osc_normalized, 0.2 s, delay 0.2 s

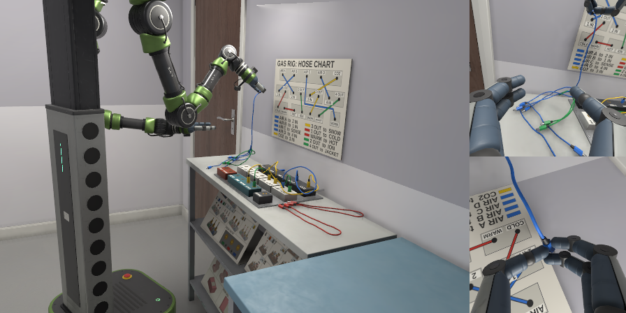R 628 -312 1225, 83 -4 -56, 27 90 34, 0, tips 0 -7 130, 12 13 132, -12 1 129. L 487 -116 1040, 89 -46 0, -46 -88 9, 70, tips 0 44 144, 12 -43 145, -12 -43 145. Base. Camera -721 -1387 1334, 72 65 -24, 68 -73 3

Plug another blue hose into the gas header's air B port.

[-0.012, -0.033, -0.066, 0.001, 0.019, -0.007, 0.99, 0.000, 0.000, 0.000, 0.000, 0.000, 0.000, 0.000, 0.000, 0.000, 0.000, 0.000, 0.000, 0.000, 0.000, 0.000, -0.11, 0.000, 0.000, 0.000, 0.000, 0.000, 0.000, 0.000, 0.000, 0.000, 0.000, 0.000, 0.000]
